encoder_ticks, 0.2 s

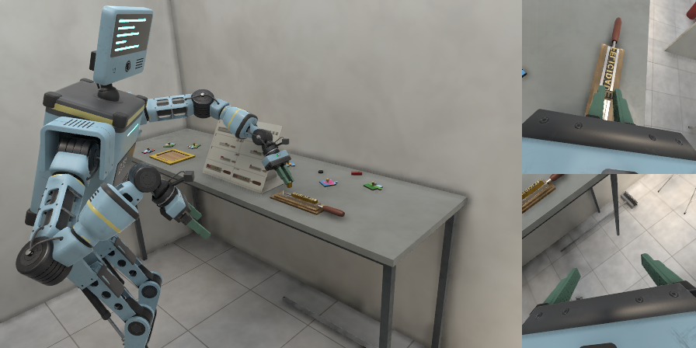R joints 8 56 29 138 -115 86 13, 399 -390 172, 58 16 -80, 27 -96 0, 110. L joints 117 18 -125 62 -45 24 -30, 703 78 87, 42 -52 -74, -76 -65 2, 16. Torso joints 444. Base. Camera 542 -1404 701, 3 93 -36, 100 -6 -6
2142,2681,2378,3623,739,3021,2197,110,3383,2256,622,2757,1535,2317,1711,16,444,0,0,2048

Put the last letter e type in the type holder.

2142,2680,2379,3623,739,3021,2197,110,3353,2250,630,2739,1531,2306,1697,8,444,0,0,2048
